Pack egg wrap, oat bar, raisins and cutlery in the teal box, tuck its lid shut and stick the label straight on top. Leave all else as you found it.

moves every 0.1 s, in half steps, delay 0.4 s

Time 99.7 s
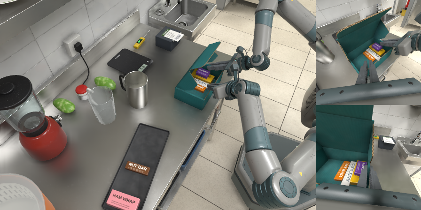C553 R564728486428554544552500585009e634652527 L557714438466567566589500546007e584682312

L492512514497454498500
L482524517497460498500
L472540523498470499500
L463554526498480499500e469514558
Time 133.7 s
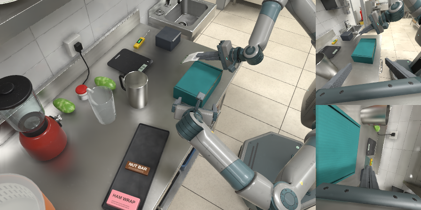C553 R548704474424543548464410523000e637637505 L538701403521558579597500474128e588692304

hold
hold
hold
R503514499
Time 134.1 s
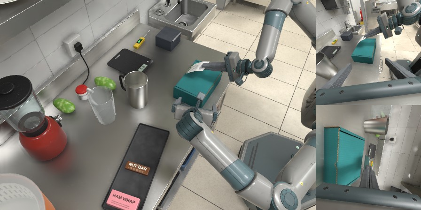C553 R552705460424542549464409522000e635637496 L538701403521558579597500474128e588692304

R503530499499500502500
R507542497
R510544495
R517540492
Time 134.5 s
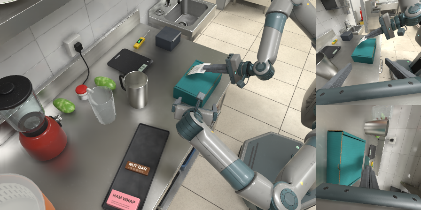C553 R552705459424542549464409522000e635637495 L538701403521558579597500474128e588692304

R520538491
R517536492e487516483
R513534494
R510532495
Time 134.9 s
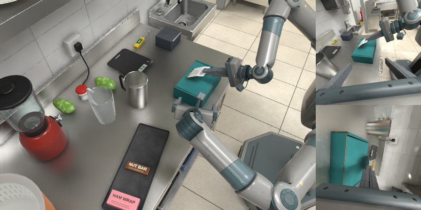C553 R553711459423542549465409523000e632639494 L538701403521558579597500474128e588692304

R508528498
R507518500
R504508500500500500514
R504498500
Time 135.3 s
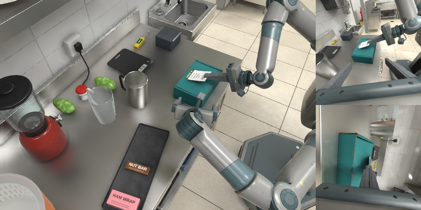C553 R555718457423542549465409523000e630643491 L538701403521558579597500474128e588692304

R506492499
R517490492
R531492484
R539496479
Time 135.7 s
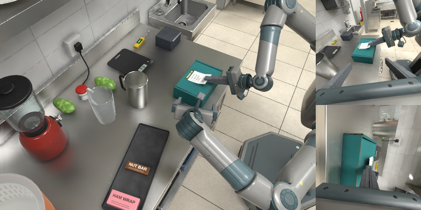C553 R556721456423542549465409523014e629644490 L538701403521558579597500474128e588692304

R539498479
R527498486
hold
hold
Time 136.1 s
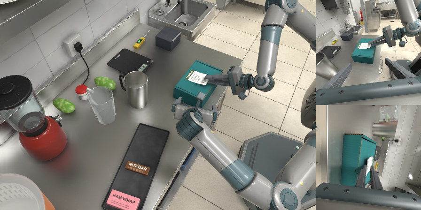C553 R558720455423542549465409523014e630643489 L538701403521558579597500474128e588692304

hold
hold
R498484503498500499500
R492476505496500495500
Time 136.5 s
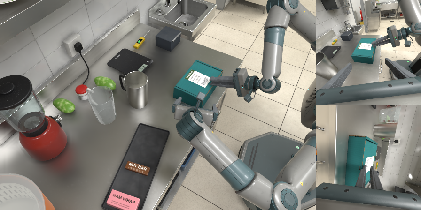C553 R562720452423542549465409523014e630642487 L538701403521558579597500474128e588692304

R482478510492500490500
R474494515491500485500
R466506517489498484500
R466512517490498482500
R472510515491500485500
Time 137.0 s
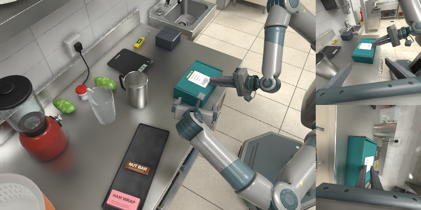C553 R561718453424544548463410524014e631641490 L538701403521558579597500474128e588692304

R479508511493500489500
R489516507
R495522504
R501522503498500499500
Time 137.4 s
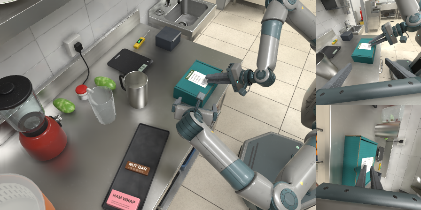C553 R556719455428553545455415528014e630643496 L538701403521558579597500474128e588692304

R502510501e496504495
R504492500
R498478503
R475476518
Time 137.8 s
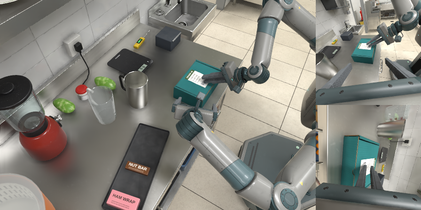C553 R553721456431557544452418531014e629646498 L538701403521558579597500474128e588692304

R452478532
R453494534
R465506526
R485518512
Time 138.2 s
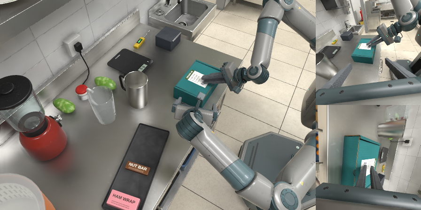C553 R553720456431557544452418531014e630644498 L538701403521558579597500474128e588692304

R497520505
R502518501
R502506501
R502492501
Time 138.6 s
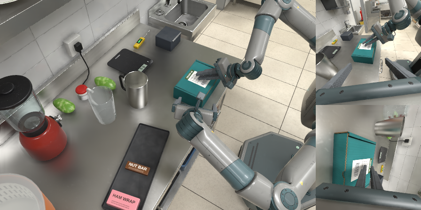C553 R546719461431558544451418531014e629646501 L538701403521558579597500474128e588692304

R497478505
R474474519
R453478534
R453494534
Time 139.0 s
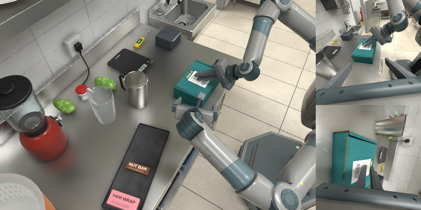C553 R545721461431557544452418531013e628647501 L538700403521558579597500474128e588692304

R466508524
R484518511
R496522502
R502518501
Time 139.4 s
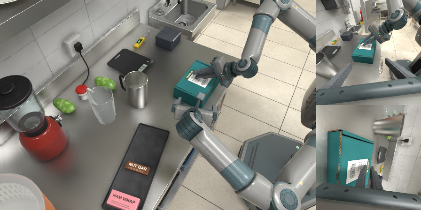C553 R541718464431558544452418531014e628648503 L538701403521558579597500474128e588692304

hold
hold
hold
R503490502
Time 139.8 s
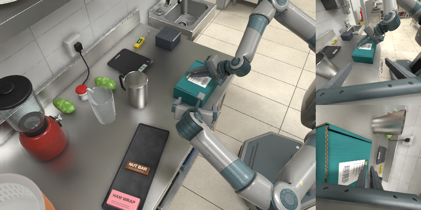C553 R537721466431557544452418531014e627650504 L538701403521558579597500474128e588692304

R506470501499498497515e511482497
R522446495
R546434486499500497527
R572426478500500500500
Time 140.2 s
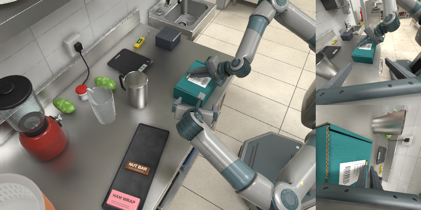C553 R537721466430557544452418531013e627650504 L538701403521558579597500474128e588692304

R593434470500500500526
R607442467
R613444466500500500525
R613446466
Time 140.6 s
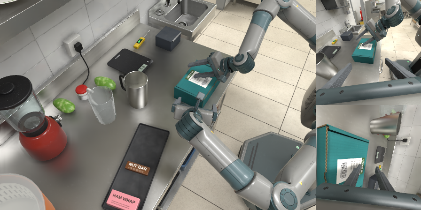C553 R542712465431558543451418531054e631643504 L538701403521558579597500474128e588692304

R609446468500502500516e545446483
R598454471e540452480
R585460477500502500506
R565470481
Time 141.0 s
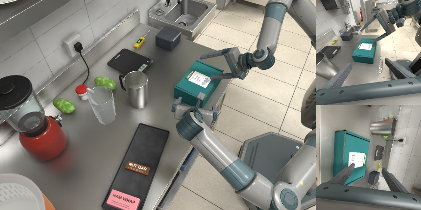C553 R559703459430558543451418531105e639634503 L538701403521558579597500474128e588692304

R547478489
R528488493
hold
hold
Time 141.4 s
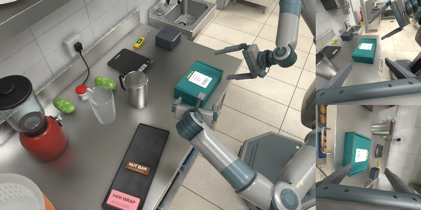C553 R573696454430557543452418531127e645627501 L538701403521558579597500474128e588692304

hold
hold
R503498502
hold
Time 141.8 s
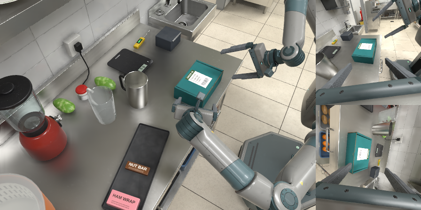C553 R576695454431557543452418531127e647625500 L538701403521558579597500474128e588692304

hold
hold
hold
hold
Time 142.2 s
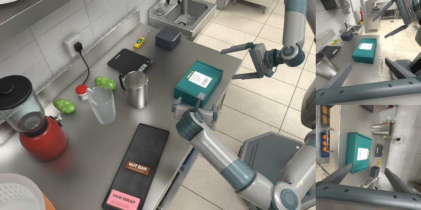C553 R576695454431558544452418531127e647625500 L538701403521558579597500474128e588692304

hold
hold
hold
hold
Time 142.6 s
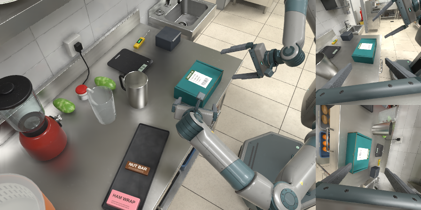C553 R576695454431558544452418531127e647625500 L538701403521558579597500474128e588692304

done
